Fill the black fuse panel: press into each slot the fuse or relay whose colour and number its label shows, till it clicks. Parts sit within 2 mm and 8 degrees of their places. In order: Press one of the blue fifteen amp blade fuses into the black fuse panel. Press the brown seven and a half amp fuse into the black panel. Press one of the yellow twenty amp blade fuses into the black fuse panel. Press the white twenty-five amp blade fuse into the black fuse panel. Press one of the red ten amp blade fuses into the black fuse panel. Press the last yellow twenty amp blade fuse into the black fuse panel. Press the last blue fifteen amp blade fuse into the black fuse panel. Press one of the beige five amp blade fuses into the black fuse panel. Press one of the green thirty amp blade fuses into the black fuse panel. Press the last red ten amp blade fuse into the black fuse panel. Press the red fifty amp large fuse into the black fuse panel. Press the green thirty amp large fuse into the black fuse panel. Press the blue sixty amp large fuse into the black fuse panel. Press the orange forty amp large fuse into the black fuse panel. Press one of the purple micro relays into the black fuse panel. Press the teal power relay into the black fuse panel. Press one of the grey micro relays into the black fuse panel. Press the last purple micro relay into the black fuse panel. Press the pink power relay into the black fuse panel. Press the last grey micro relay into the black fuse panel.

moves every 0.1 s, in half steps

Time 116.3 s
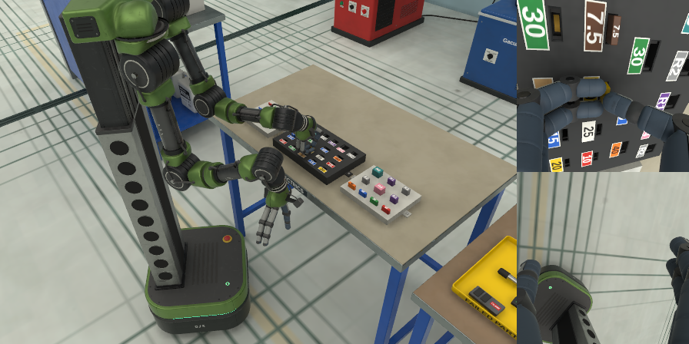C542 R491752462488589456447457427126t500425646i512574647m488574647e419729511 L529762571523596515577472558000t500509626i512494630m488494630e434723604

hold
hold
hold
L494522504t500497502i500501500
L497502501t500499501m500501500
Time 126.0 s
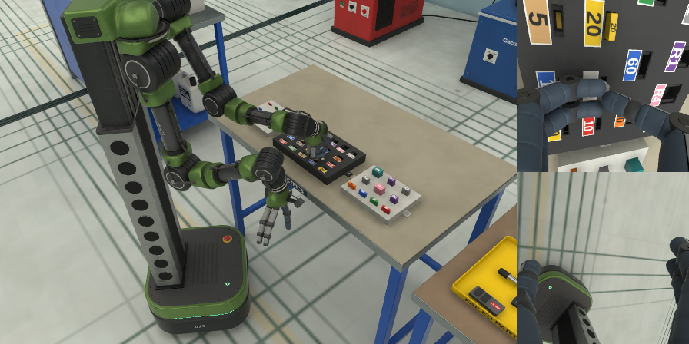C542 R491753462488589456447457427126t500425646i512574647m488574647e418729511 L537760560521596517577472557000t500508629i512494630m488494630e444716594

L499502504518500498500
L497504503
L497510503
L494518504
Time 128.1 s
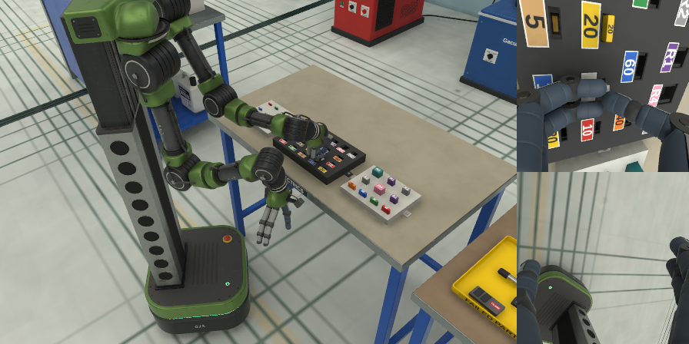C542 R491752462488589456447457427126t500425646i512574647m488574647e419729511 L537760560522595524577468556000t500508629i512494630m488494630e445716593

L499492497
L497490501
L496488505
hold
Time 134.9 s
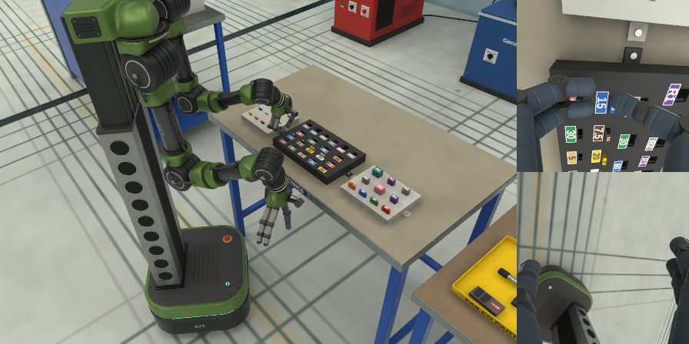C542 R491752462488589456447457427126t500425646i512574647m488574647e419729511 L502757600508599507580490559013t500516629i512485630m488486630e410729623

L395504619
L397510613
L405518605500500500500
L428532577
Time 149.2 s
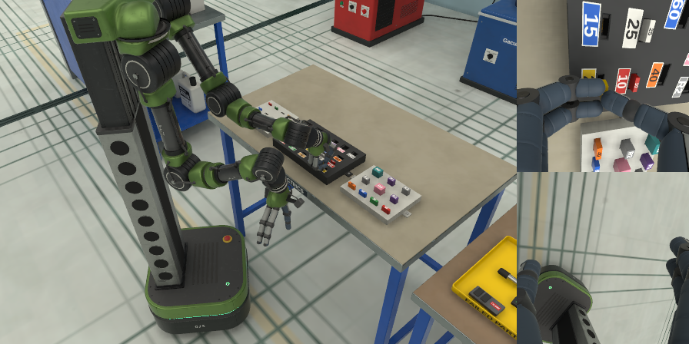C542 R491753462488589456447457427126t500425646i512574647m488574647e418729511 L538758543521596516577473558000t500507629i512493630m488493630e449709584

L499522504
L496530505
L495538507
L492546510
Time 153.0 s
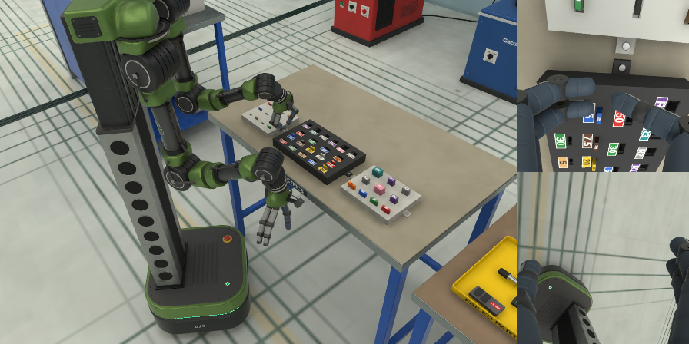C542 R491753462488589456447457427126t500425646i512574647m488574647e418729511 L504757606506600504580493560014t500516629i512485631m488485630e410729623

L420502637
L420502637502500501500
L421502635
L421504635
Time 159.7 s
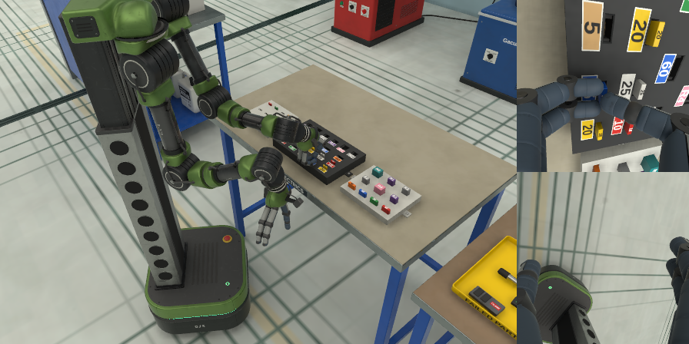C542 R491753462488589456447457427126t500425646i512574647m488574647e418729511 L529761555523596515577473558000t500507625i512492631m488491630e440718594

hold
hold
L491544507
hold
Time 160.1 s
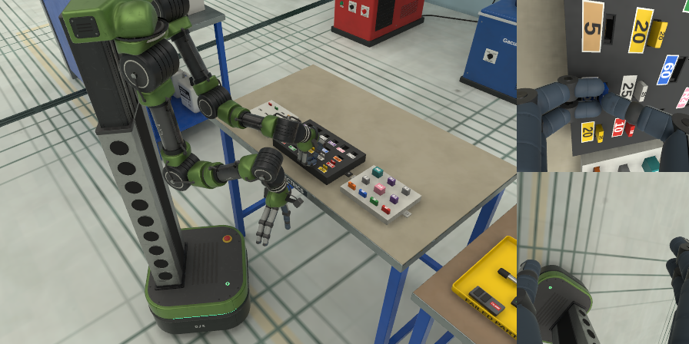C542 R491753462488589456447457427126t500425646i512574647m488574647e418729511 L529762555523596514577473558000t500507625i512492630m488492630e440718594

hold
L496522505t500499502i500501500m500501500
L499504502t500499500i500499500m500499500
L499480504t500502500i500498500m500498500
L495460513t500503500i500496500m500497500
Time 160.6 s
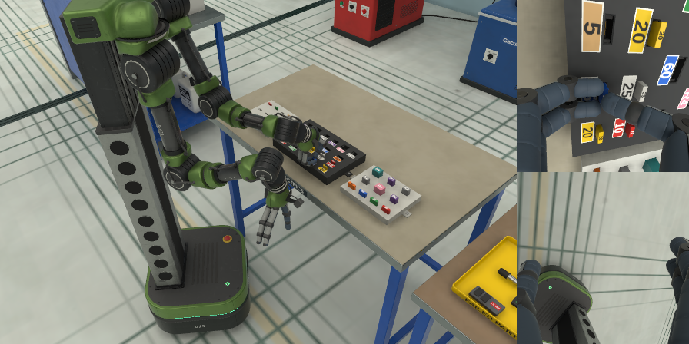C542 R491753462488589456447457427126t500425646i512574647m488574647e419729511 L529762555521597515578474558000t500508625i512492630m488492630e440718594

L487452546499500502500t500505500i500495500m500496500
L476458585495500507500t500504502i500495500m500495500
L467478620492500510500t500504503i500496500
L463490636491500512500t500503503
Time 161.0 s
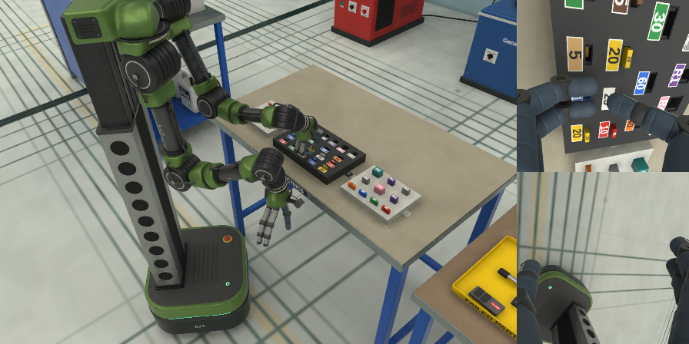C542 R491753462488589456447457427126t500425646i512574647m488574647e418729511 L527756564518597513578477558009t500513627i512486630m488487630e437721600

L462500644491498512500t500503502
L462502644494498511500
L462504646494500511500t500501501m500499500
L462502646494500511500t500501501
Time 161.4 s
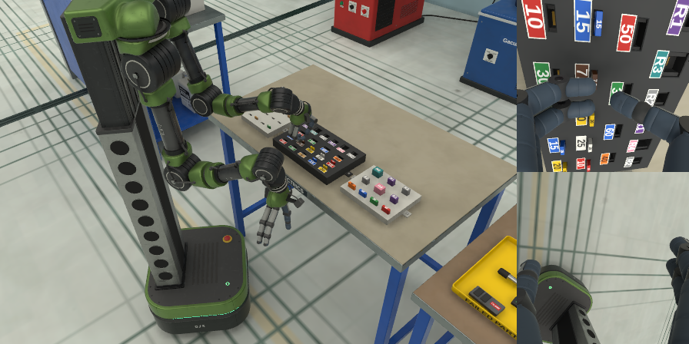C542 R491753462488589456447457427126t500425646i512574647m488574647e418729511 L523756583513599509579484559012t500515629i512485630m488486630e428726612

L462504646491500512500
L462504646492500510500
L462504646495500509500
R499500502 L461506643
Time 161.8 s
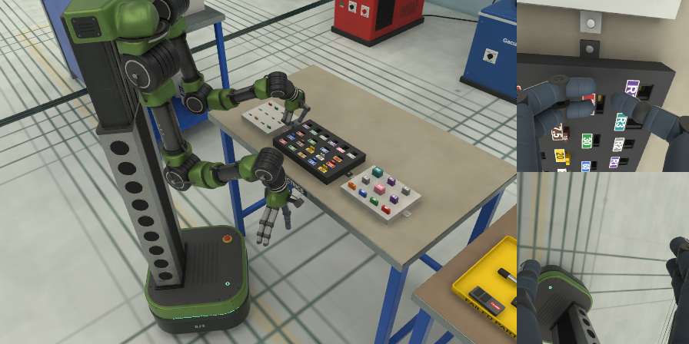C542 R491753462488589456447457427126t500425646i512574647m488574647e418729511 L516757609507600504580492560014t500516629i512485630m488485630e420728620

L463510638
L465520626
L473532593
L482542558
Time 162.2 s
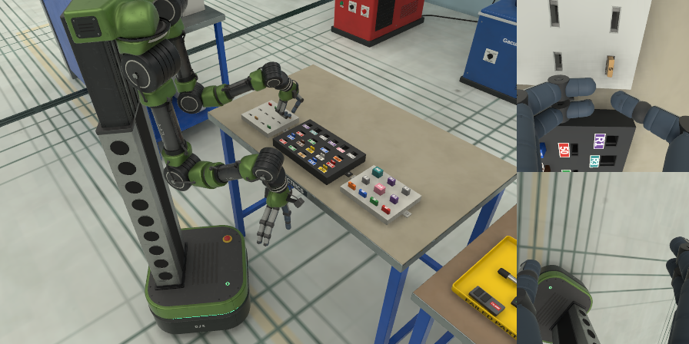C542 R491753462488589456447457427126t500425646i512574647m488574647e418729511 L511760628505600504580494560014t500516629i512485630m488485630e412729624

L490536526
hold
hold
hold
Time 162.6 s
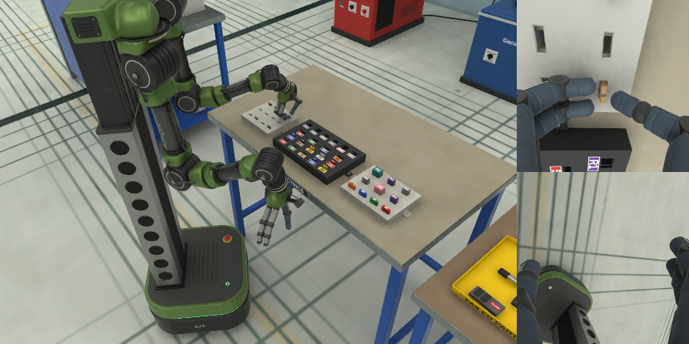C542 R491753462488589456447457427126t500425646i512574647m488574647e418729511 L510764632505600504580493560014t500516629i512485630m488485630e409729624

hold
L498500499
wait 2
Lt500496500i500504500m500504500
Lt500495500i500505500
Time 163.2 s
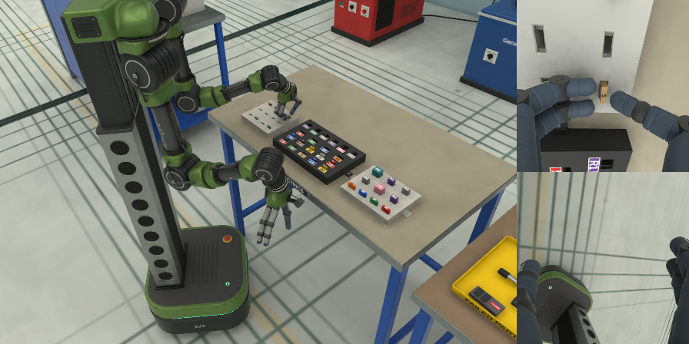C542 R491753462488589456447457427126t500425646i512574647m488574647e418729511 L510764631505600504580493560010t500514629i512487630m488487630e409729624

Lt500495500m500504500
Lt500495500i500505500m500505500
Lt500495500i500505500
Lt500495500i500505500m500505500
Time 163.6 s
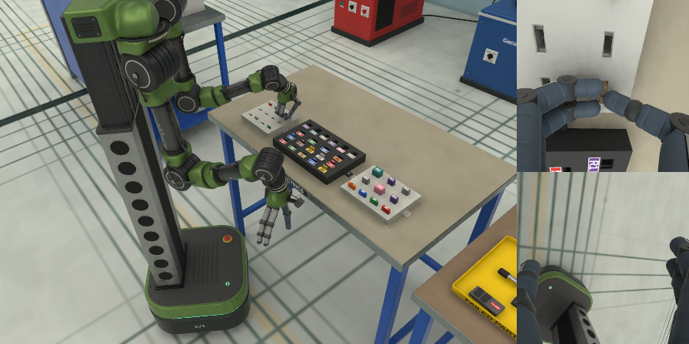C542 R491753462488589456447457427126t500425646i512574647m488574647e418729511 L510764631505600504580493560000t500508630i512492631m488492630e409729624

Lt500498500i500504500m500505500
L498500499t500499499i500501499m500501499
Lt500498498i500501498
hold
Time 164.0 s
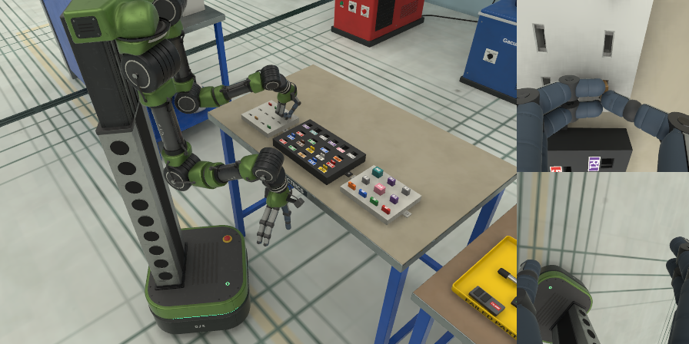C542 R491753462488589456447457427126t500425646i512574647m488574647e418729511 L510764631505600504580493560000t500507629i512493630m488493630e409729624

L500496500t500497499i500503499m500501500
L498478499m500502500
L499458497
L501440479
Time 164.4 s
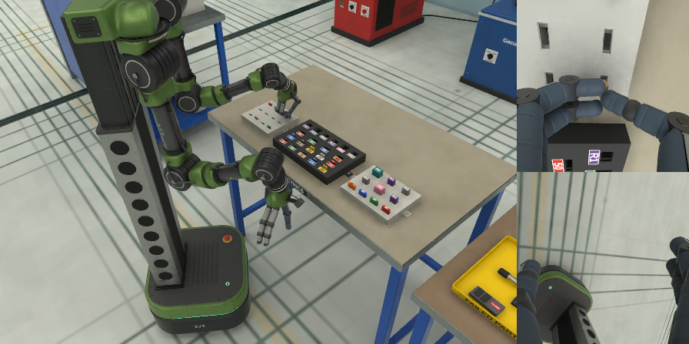C542 R491753462488589456447457427126t500425646i512574647m488574647e418729511 L510761631505600504580493560000t500507629i512493631m488493630e410729624

L504434455501500498500
L512450417504500495500
L515470386505500491500
L519486364508500490500
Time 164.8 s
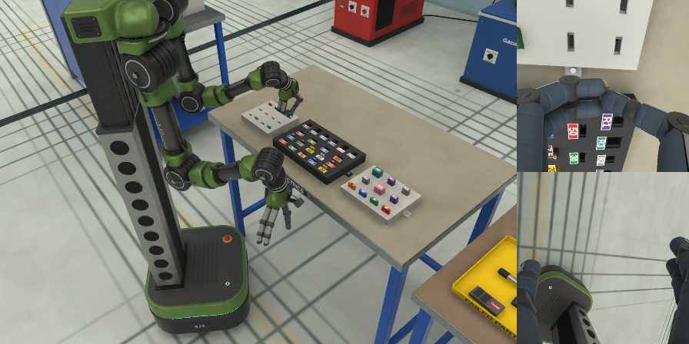C542 R491753462488589456447456427126t500425646i512574647m488574647e418729511 L512754619508599506580490559000t500507630i512493631m488493630e414729623

L521494354509500488500
L521498350509500486500
L521500350509500486500
L521500350509500486500
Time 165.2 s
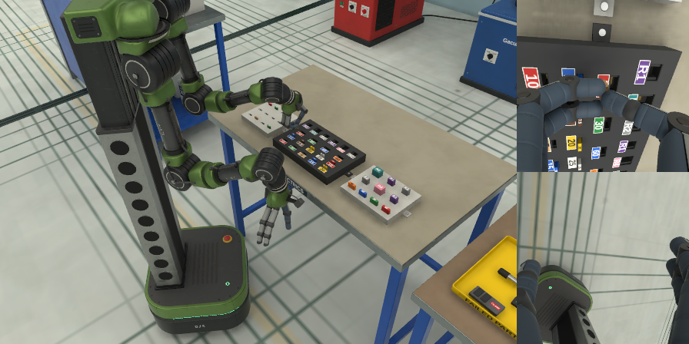C542 R491753462488589456447456427126t500425646i512574647m488574647e418729511 L516753596515598512579481559000t500507630i512493631m488493630e420728618

L520498351508500486500
L520498351508500486500
L520502358508500486500
L515516386
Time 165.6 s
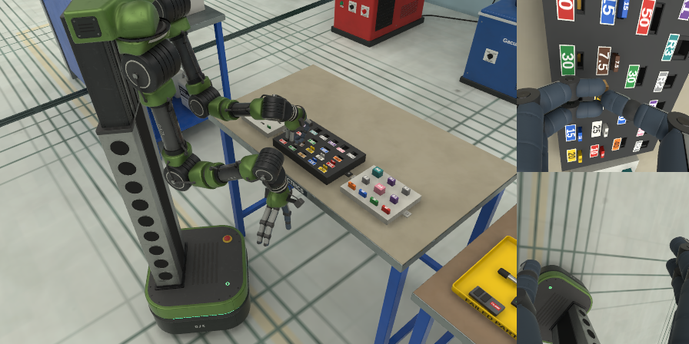C542 R491753462488589456447457427126t500425646i512574647m488574647e418729511 L520754573522596517577472558000t500507630i512493631m488493630e428726608

L511528421
L503526458
L500518483
hold
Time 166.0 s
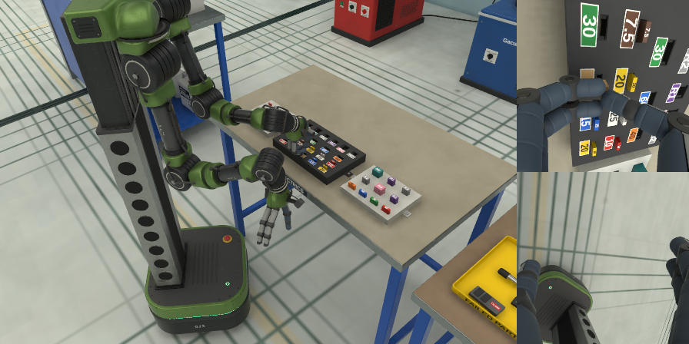C542 R491753462488589456447457427126t500425646i512574647m488574647e418729511 L521757566523596518576471557000t500507630i512493631m488493630e431724603

hold
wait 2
L499498502499500504500
L499498502496500505500
L499502504496500505500
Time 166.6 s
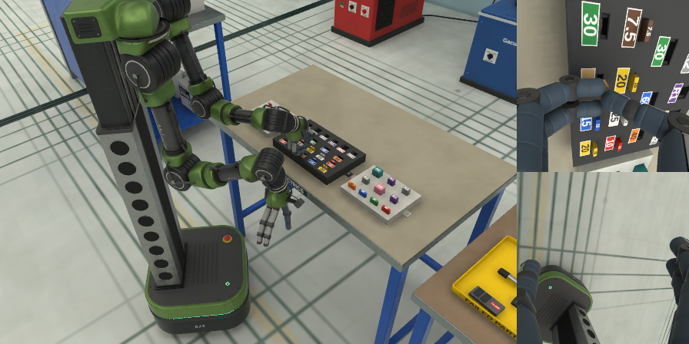C542 R491753462488589456447457427126t500425646i512574647m488574647e418729511 L521758565522596517577472558000t500507630i512493631m488493630e431724602

L499512504
L496522505
L494530504
L493536506
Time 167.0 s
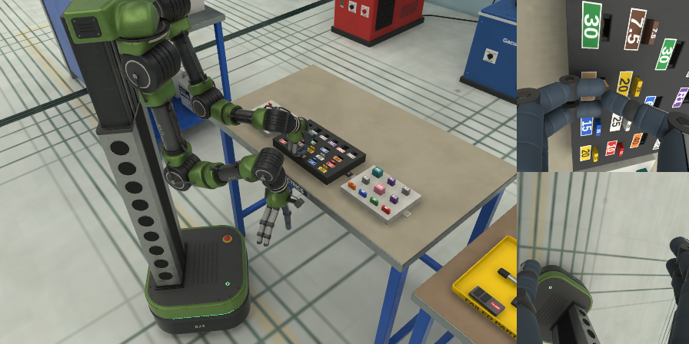C542 R491753462488589456447457427126t500425646i512574647m488574647e418729511 L521760566521596516577474558000t500507629i512494631m488493630e431724603

L493542506
L492546505
L492548505
hold
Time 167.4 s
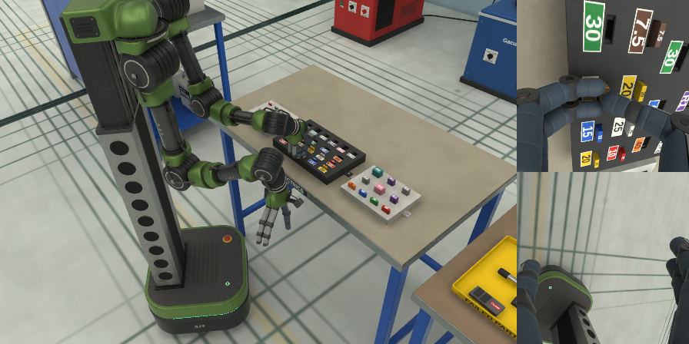C542 R491753462488589456447457427126t500425646i512574647m488574647e418729511 L521762566523596516577473558000t500508627i512493631m488493630e431724603

hold
hold
hold
L496522505t500498501i500501500m500501500
L497502503t500500501i500500501m500500501
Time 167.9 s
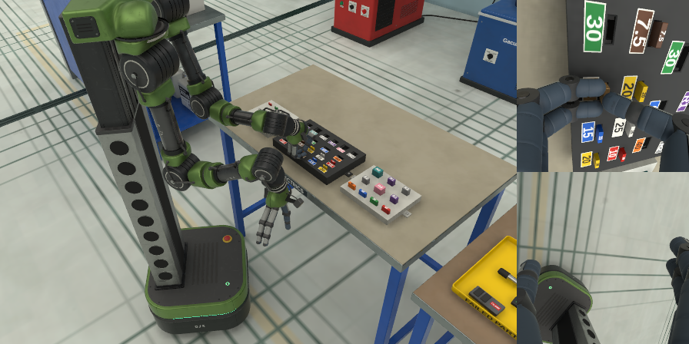C542 R491753462488589456447457427126t500425646i512574647m488574647e418729511 L521762566522596515577473558000t500508626i512494630m488493630e431724603

L496478505t500501500i500498500m500498500
L491458514t500503500i500497500m500497500
L470452544497500503500t500505501i500495500m500495500
L447460578495500507500i500493500m500493500
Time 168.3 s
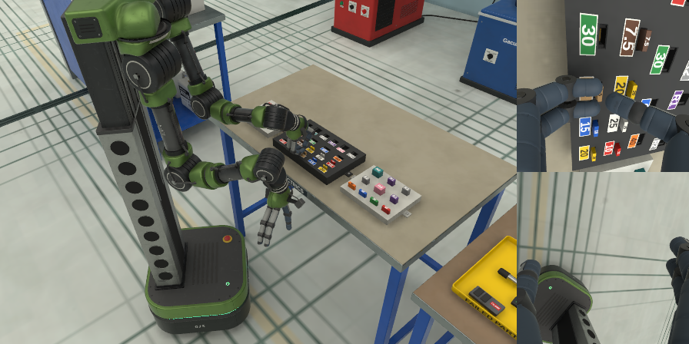C542 R492753462488589456447457427126t500425646i512574647m488574647e419729511 L519757569520597515577475558005t500512627i512490630m488490631e430724604

L427480609492500510500t500504502
L417494623491500512500t500503502
L415502628491500512500
L415506628493500512500
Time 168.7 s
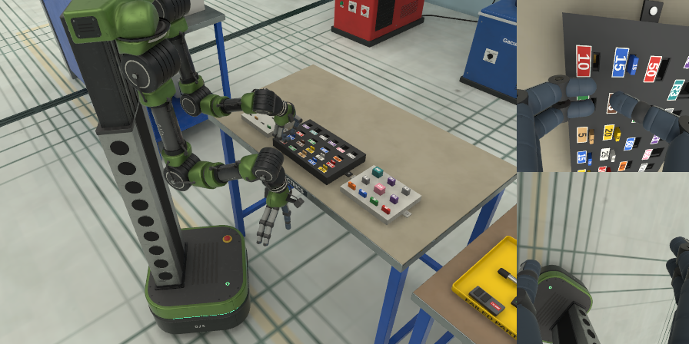C542 R491753462488589456447457427126t500425646i512574647m488574647e418729511 L507756587515598510579482559012t500515629i512485630m488485631e418728616

L413506627493500512500t500501501
L413506627494500511500
L415512624492500510500
L423520614492500510500
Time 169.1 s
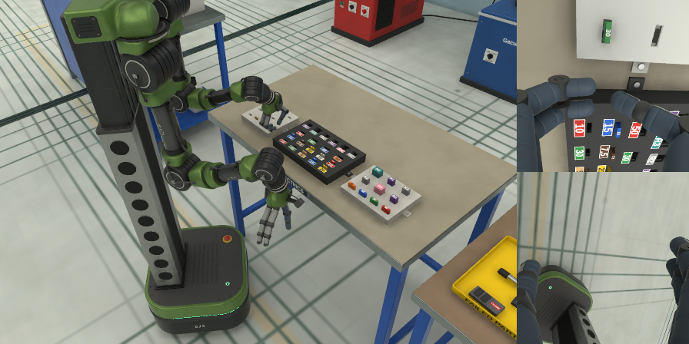C542 R491753462488589456447457427126t500425646i512574647m488574647e419729511 L494758606509599506580489559013t500516629i512485630m488485631e402729627

L442534585
L464544550
L483538523
hold
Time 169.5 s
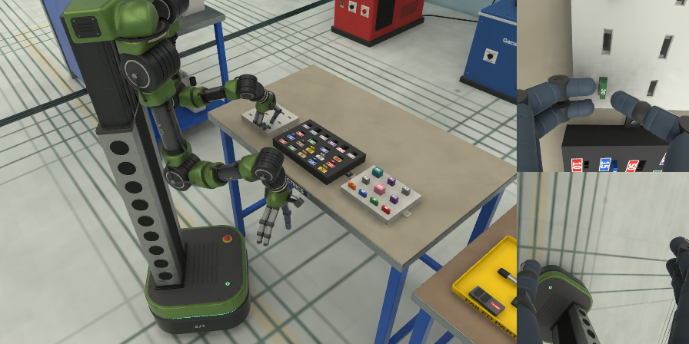C542 R491753462488589456447457427126t500425646i512574647m488574647e419729511 L488763615506600504580493560013t500516629i512485630m488485631e392728630

hold
hold
hold
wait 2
L498500499t500496500i500504500m500504500
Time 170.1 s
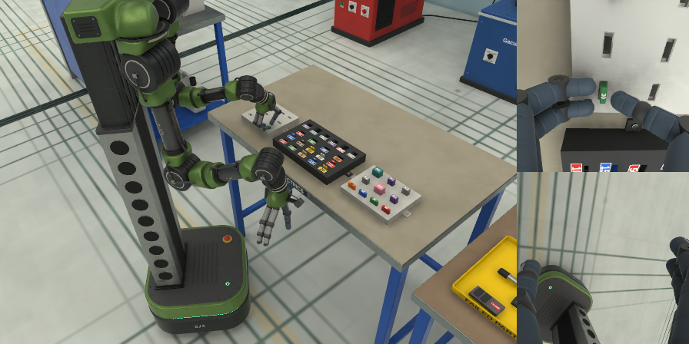C542 R491753462488589456447457427126t500425646i512574647m488574647e419729511 L488764615506600504580492560013t500516629i512485630m488485631e391728630

Lt500495500i500505500m500505500
Lt500495500m500505500
Lt500495500i500505500m500505500
Lt500495500i500505500m500505500
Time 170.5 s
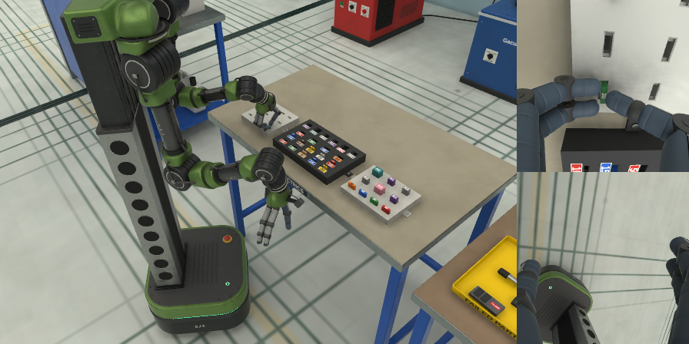C542 R491753462488589456447457427126t500425646i512574647m488574647e419729511 L488764615506600505580492560003t500510630i512490630m488490631e391728630

Lt500495500i500505500m500505500
Lt500499499i500500499m500500499
Lt500499498i500501498m500501498
Li500500499
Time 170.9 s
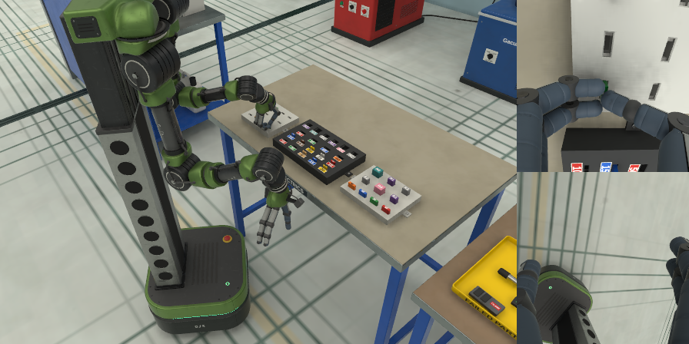C542 R491753462488589456447457427126t500425646i512574647m488574647e419729511 L488764615506600505580492560000t500507629i512493630m488493630e391728630

Lt500498499i500502499m500502499
L497494501i500502500m500502500
L497476501
L500456496
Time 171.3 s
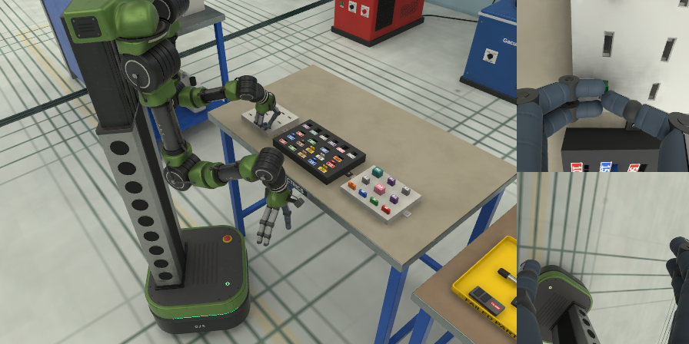C542 R491753462488589456447457427126t500425646i512574647m488574647e419729511 L488763615506600505580492560000t500507629i512493630m488493630e391728630

L512440479
L528436455
L548450424504500495500
L562470397511500489500
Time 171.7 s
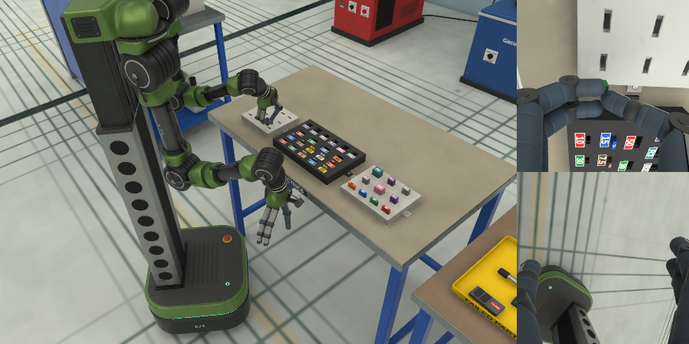C542 R491753462488589456447457427126t500425646i512574647m488574647e419729511 L491756611506600505580492560000t500507629i512493630m488493630e399729628

L571488379515500482500
L577494371515500478500
L578498369516500476500
L575500375515500478500
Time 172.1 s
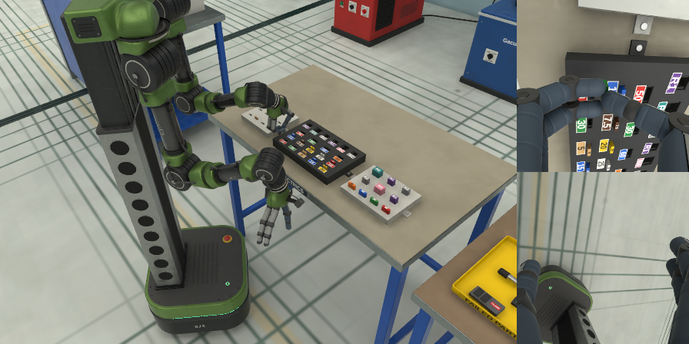C542 R491753462488589456447456427126t500425646i512574647m488574647e418729511 L504753591516598513578479559000t500507629i512493630m488493630e413729620

L560514399511500483500
L542528428
L521528461
hold
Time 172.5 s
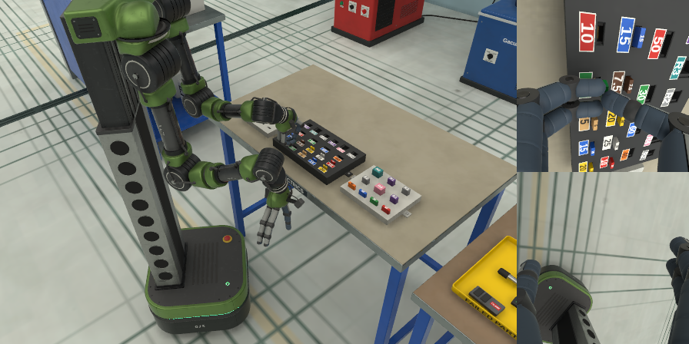C542 R491753462488589456447457427126t500425646i512574647m488574647e418729511 L512756578523596518577471557000t500507629i512493630m488493630e421727612

L501506496
hold
hold
hold
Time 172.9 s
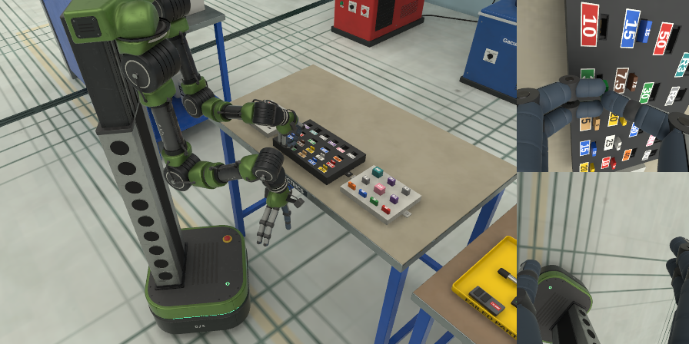C542 R491753462488589456447457427126t500425646i512574647m488574647e418729511 L512757577524596518576470557000t500507629i512493630m488493630e422727612

L497500501493500502500
L497500501489500502500
L497506503
L497514503
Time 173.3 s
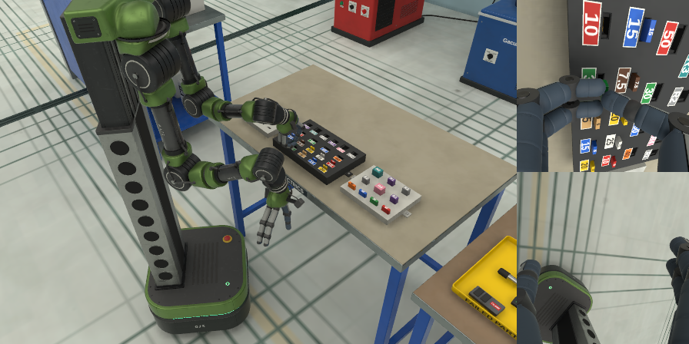C542 R491753462488589456447457427126t500425646i512574647m488574647e418729511 L512758577523596514577474559000t500507629i512493630m488493630e421727612

L496524505
L496530505
L496534505
L495540507
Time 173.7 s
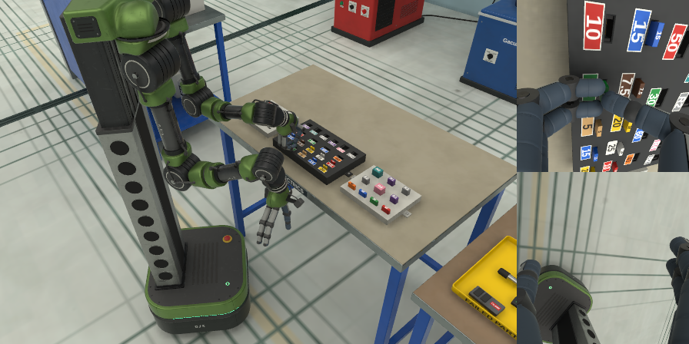C542 R491753462488589456447457427126t500425646i512574647m488574647e418729511 L512761577523596513576474559000t500507628i512493630m488493630e420728613

L493544506
L493546506
L493544506
hold
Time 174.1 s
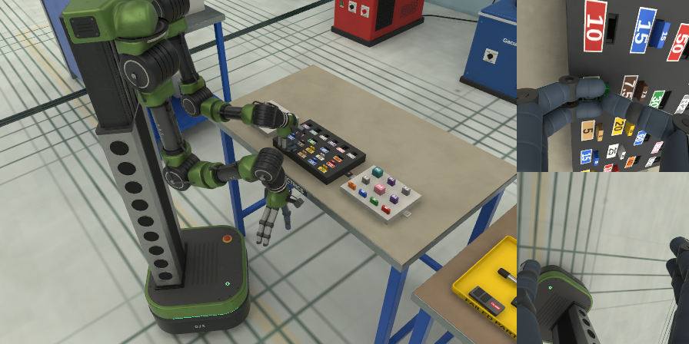C542 R491753462488589456447457427126t500425646i512574647m488574647e418729511 L513762577524596513576473559000t500508626i512494630m488493630e420728613

hold
hold
L496522505t500498501i500501500m500501500
L499502504t500500501i500499500m500500501
L498480506t500501500i500498500m500498500
